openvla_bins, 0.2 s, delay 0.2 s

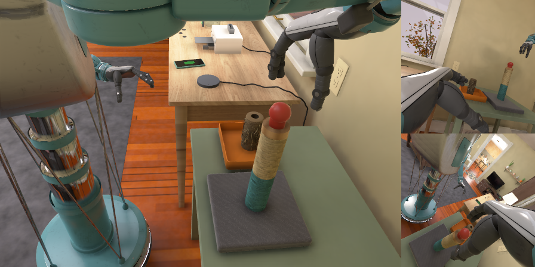R 148 -76 443, -4 76 65, -44 -60 67, 81, tips 15 -1 125, 21 94 126, 4 94 126. L -223 -144 961, 47 81 -36, -87 48 -7, 96, tips 15 12 123, 21 -106 124, 4 -106 125. Base. Camera 674, 4 -76 -64

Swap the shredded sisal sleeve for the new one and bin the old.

128 128 125 129 124 124 214 128 128 128 128 128 128 128 128 128 128 128 128 128 128 128 255 128 128 128 128 128 128 128 128 128 128 128 128
